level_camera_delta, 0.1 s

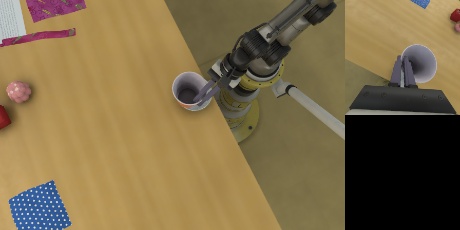R 83 960 232, -52 76 -40, -73 -14 67, 6. Camera 1125, 0 98 19, 100 0 0

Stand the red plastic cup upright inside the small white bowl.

R516507519500502499499
